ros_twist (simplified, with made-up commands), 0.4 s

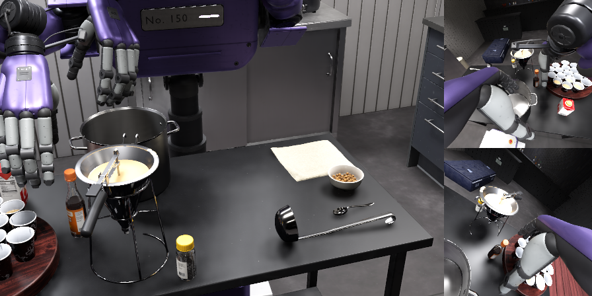R 676 -388 218, 0 0 -100, 100 0 0, 168, tips 26 -19 216, 37 182 218, 7 183 219, -22 184 213, -49 181 180. L 420 -295 294, 11 -41 -91, -84 -53 14, 148, tips 26 6 218, 37 -170 220, 7 -167 220, -21 -163 213, -48 -169 186. Camera 1895 -143 864, -87 13 -48, 16 99 -2

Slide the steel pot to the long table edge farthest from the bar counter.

right_twist: {linear: {x: 0.000, y: 0.000, z: 0.000}, angular: {x: 0.00, y: 0.00, z: 0.00}}
right_gripper: {position: 0.168}
right_thumb: {thumb_x: 0.000, thumb_y: 0.000, thumb_z: 0.000}
right_index: {index_x: 0.000, index_y: 0.000, index_z: 0.000}
right_middle: {middle_x: 0.000, middle_y: 0.000, middle_z: 0.000}
right_ring: {ring_x: 0.000, ring_y: 0.000, ring_z: 0.000}
right_little: {little_x: 0.000, little_y: 0.000, little_z: 0.000}
left_twist: {linear: {x: -0.001, y: -0.002, z: -0.001}, angular: {x: 0.00, y: 0.00, z: 0.00}}
left_gripper: {position: 0.168}
left_thumb: {thumb_x: -0.002, thumb_y: 0.019, thumb_z: -0.005}
left_index: {index_x: 0.000, index_y: -0.011, index_z: -0.003}
left_middle: {middle_x: 0.000, middle_y: -0.018, middle_z: 0.001}
left_ring: {ring_x: -0.003, ring_y: -0.029, ring_z: 0.002}
left_little: {little_x: -0.001, little_y: -0.012, little_z: -0.008}
